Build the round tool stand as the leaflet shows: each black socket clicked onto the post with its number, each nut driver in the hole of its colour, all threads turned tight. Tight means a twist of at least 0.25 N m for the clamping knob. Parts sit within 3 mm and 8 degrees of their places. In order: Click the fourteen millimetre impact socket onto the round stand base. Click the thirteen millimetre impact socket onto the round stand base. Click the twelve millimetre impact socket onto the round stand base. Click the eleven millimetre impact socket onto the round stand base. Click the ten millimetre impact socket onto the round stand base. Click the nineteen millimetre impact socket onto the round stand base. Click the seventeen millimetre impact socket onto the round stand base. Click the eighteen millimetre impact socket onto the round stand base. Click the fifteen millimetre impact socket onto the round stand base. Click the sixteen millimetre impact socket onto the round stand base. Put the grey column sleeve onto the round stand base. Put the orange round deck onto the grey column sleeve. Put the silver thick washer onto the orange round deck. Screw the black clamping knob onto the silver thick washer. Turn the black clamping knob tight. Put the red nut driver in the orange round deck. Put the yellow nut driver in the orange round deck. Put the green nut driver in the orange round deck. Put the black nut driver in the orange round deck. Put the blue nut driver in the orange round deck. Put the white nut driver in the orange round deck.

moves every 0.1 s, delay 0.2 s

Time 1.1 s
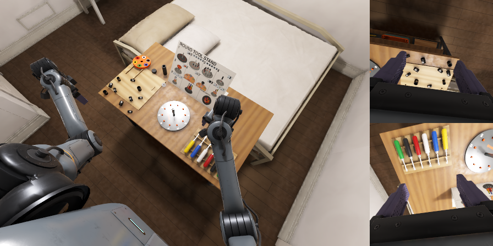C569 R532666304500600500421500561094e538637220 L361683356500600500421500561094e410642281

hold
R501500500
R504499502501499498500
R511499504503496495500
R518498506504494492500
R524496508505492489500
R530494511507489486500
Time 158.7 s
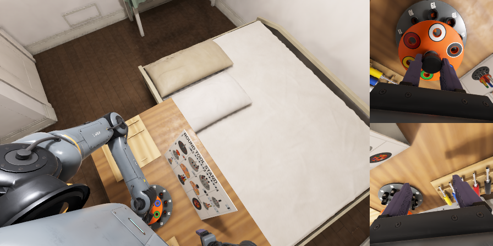C569 R519713191476597494527500404080e601612169 L455719222500600501566500575037e438635299

L500501500500558500500e522496500
L500501500500558500500e504499501
L500501500500558500500e500499501
L500501500500558500500e502498501
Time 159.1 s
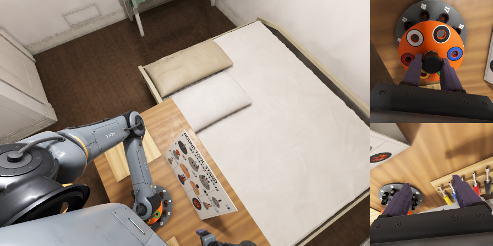C569 R519713191476597493527500404080e601612169 L455719222500600500600500497037e449633300

L500501501500558500500e501498502
L500501501500558500500e497499502
L501501501500558500500e496500502
L501501500500558500500e502499501
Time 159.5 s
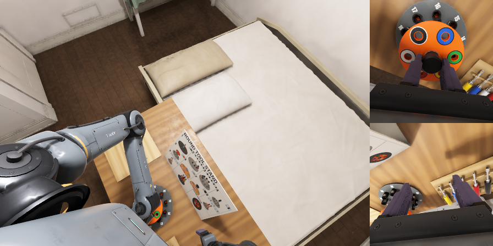C569 R519713191476597493527500404080e602612169 L455719222501600500561500421037e449633300

L501501500500558500500e502499501
L501501500500558500500e497499501
L501501500500558500500e498500501
L501501500500558500500e501500500
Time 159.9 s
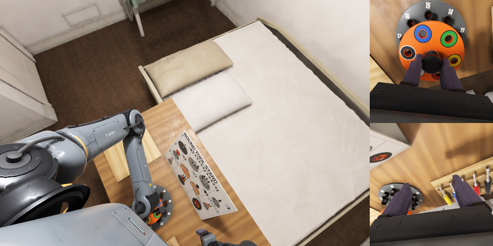C569 R519713191476597493527500404080e601612169 L454719223500600500478500402037e449632301

L501501500500558500500e502500500
L501501499500558500500e501500500
L501501499500554500500e498501499
L501501499500534500500e497501500
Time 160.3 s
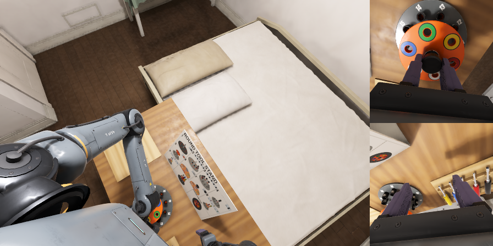C569 R519713191476597494527500404080e601612169 L455719223500600499411500455037e449632301

L501501499500512500500
hold
hold
L500500500500500500500
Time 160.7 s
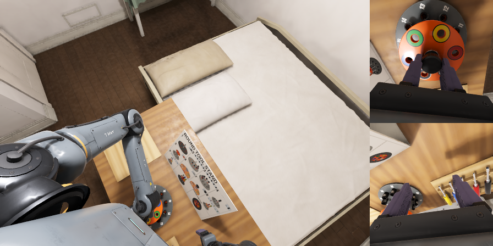C569 R519713191476597493527500404080e601612169 L455720223500600499401500484037e448633301

hold
hold
hold
L500500500500500500510
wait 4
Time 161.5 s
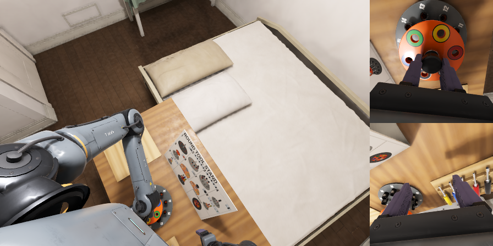C569 R519713191476597493527500404080e601612169 L455720223500600499401500484042e448632301

hold
L500500499500491500500
L501500499500468500500
L500501499500450500500
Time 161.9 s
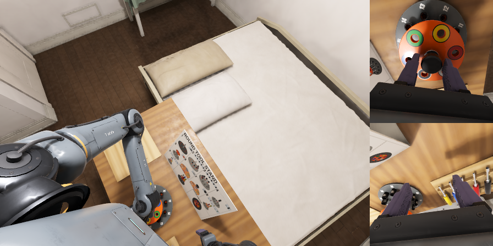C569 R519713191476597493527500404080e601612169 L455720223500600499402500479047e447633301

L499501500501444500500e449506495
L500500500501443500500
L500500500500443499500
L501500500500443499500
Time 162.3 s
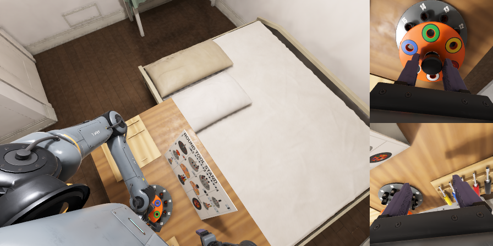C569 R519713191476597493527500404080e601612169 L455720223499600500448500415047e426636298

L501499500500444499500
L500499499500444500500
L501499500500444499500
L500500499500444499500
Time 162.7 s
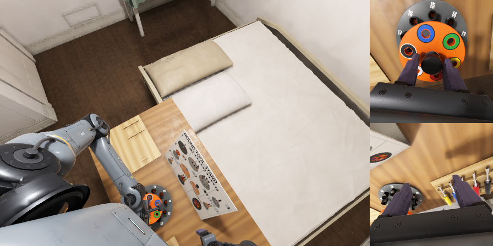C569 R519713191476597493527500404080e601612169 L455720223500600500532500405047e411635295

L501500500500443500500e478500488
L501500499500444500500e478501485
L500500500501444500500
L501500500501444499500
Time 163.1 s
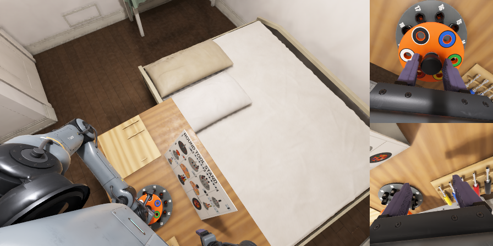C569 R519713191476597493527500404080e601613169 L455720223499600500593500463047e401635289

L501500500500444499500
L500500500500444500500
L500500500500444500500
L501500500501444500500e487502475
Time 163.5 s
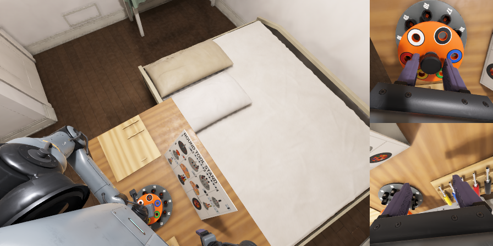C569 R519713191476597493527500404080e601612169 L455720223500600500589500547047e395635282

L500500500501444500500
L500500499500443500500
L501501500500443500500
L500501500501444500500
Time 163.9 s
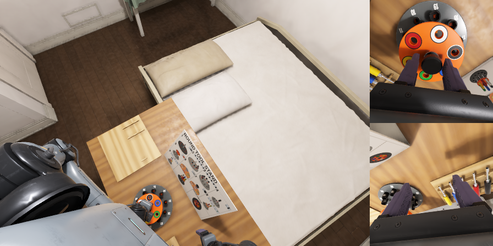C569 R519713191476597493527500404080e601613169 L455720222500600499521501598047e388635269

L501500500501445500500
L500500500501453500488
L499501500500475500500
L500501501500493500500
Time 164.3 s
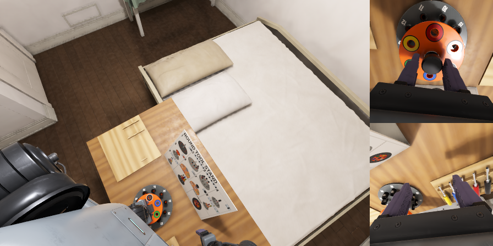C569 R519713191476597493527500404080e601612169 L455720222499600500444500583047e383634253

hold
hold
hold
L501500500500509499500
L502500500500531499500
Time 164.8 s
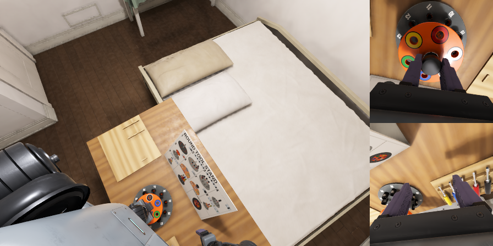C569 R519713191476597493527500404080e601612169 L455720223499600500439500579037e382634252

L502500500500549500500
L502500500500555500500
L502500500500555499500
L502500499500556499500
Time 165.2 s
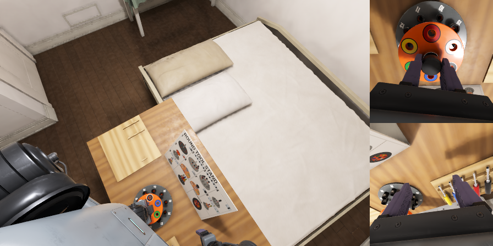C569 R519713191476597494527500404080e601612169 L455720223499600500486500599037e386635264

L502500499500556499500
L502500499500556500500
L502500499500556500500
L501500499500556499500
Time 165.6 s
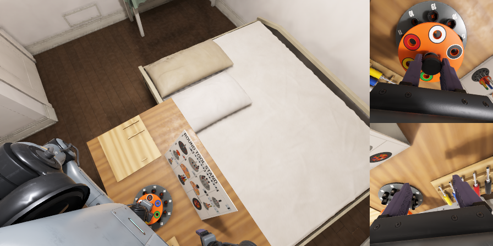C569 R519713191476597494527500404080e601612169 L455720223500600500564500577037e393635277

L501500499500556499500
L501500499500556500500
L501500498500556500500
L501500498499556500500
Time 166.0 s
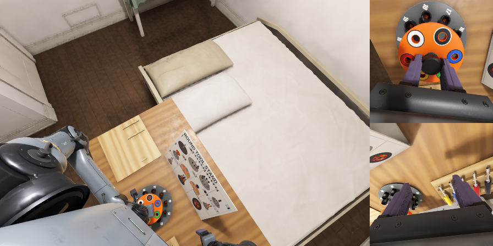C569 R519713191476597494527500404080e601613169 L455720223500600501600500503037e400635287

L501500498499556500500
L500500499500556500500
L500500499500556500500
L500500499500556500500
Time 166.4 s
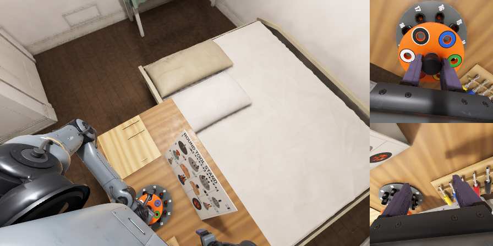C569 R519713191476597494527500404080e601613169 L455720223500600500569500428037e408635293

L500500499500556500500e527502510
L500500499500556500500
L500500499499555500500
L500500499499555500500
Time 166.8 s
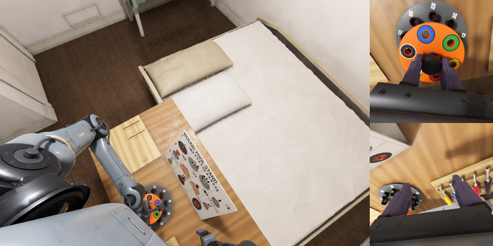C569 R519713191476597493527500404080e601613169 L455720223500600500491500400037e419636297

L500500500500556500500e544498508
L500500500500555500500
L501500500500555500500
L501500500500555499500e555490500
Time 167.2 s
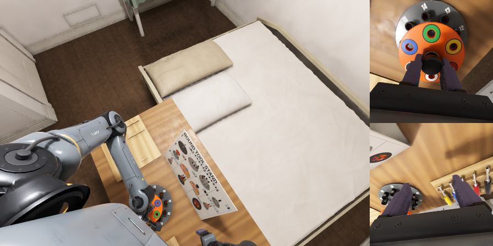C569 R519713191476597493527500404080e601612169 L455720222500600500420500441037e438635300

L501500500500555499500
L501500500500555500500
L501500500500547500500e545487491
L501500500500525500500
